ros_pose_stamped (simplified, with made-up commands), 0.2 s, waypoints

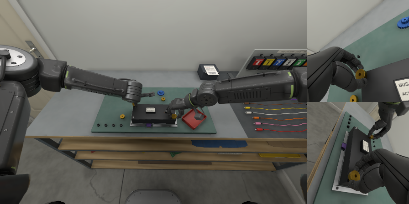R 456 -102 92, 1 -1 -100, 38 92 -1, 19, tips 13 24 104, 20 56 105, 5 54 105, -9 36 47, -18 36 43. L 533 97 92, 0 0 -100, -94 -35 0, 19, tips 14 -23 104, 20 -54 105, 5 -56 105, -8 -35 47, -18 -35 43. Base. Head 0 49. Camera 134 -1 562, 66 0 -75, 0 -100 0
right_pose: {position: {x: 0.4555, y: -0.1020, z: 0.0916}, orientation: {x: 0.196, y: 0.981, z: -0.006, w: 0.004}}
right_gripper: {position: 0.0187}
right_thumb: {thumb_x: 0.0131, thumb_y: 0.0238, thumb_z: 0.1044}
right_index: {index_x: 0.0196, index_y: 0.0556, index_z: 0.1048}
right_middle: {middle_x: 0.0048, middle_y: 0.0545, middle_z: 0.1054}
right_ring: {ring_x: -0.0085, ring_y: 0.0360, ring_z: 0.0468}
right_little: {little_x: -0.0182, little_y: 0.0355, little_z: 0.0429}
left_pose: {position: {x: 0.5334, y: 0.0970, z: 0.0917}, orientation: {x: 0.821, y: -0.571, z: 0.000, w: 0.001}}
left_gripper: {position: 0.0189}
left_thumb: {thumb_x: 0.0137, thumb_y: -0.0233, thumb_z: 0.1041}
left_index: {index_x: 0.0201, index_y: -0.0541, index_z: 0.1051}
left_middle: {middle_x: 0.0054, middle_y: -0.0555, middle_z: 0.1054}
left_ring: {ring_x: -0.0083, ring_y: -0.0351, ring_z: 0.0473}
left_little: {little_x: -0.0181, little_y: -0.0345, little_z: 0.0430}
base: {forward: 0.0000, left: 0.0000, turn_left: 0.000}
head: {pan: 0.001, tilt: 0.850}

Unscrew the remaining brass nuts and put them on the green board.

right_pose: {position: {x: 0.4556, y: -0.1009, z: 0.0917}, orientation: {x: -0.184, y: 0.983, z: -0.004, w: 0.003}}
right_gripper: {position: 0.0044}
right_thumb: {thumb_x: 0.0132, thumb_y: 0.0379, thumb_z: 0.1003}
right_index: {index_x: 0.0187, index_y: 0.0495, index_z: 0.1032}
right_middle: {middle_x: 0.0050, middle_y: 0.0481, middle_z: 0.1035}
right_ring: {ring_x: -0.0088, ring_y: 0.0353, ring_z: 0.0472}
right_little: {little_x: -0.0177, little_y: 0.0351, little_z: 0.0430}
left_pose: {position: {x: 0.5322, y: 0.0978, z: 0.0918}, orientation: {x: 0.971, y: -0.241, z: -0.003, w: -0.003}}
left_gripper: {position: 0.0039}
left_thumb: {thumb_x: 0.0123, thumb_y: -0.0345, thumb_z: 0.1005}
left_index: {index_x: 0.0192, index_y: -0.0465, index_z: 0.1026}
left_middle: {middle_x: 0.0045, middle_y: -0.0474, middle_z: 0.1024}
left_ring: {ring_x: -0.0083, ring_y: -0.0357, ring_z: 0.0467}
left_little: {little_x: -0.0178, little_y: -0.0346, little_z: 0.0430}
base: {forward: -0.0003, left: -0.0004, turn_left: 0.000}
head: {pan: -0.015, tilt: 0.850}
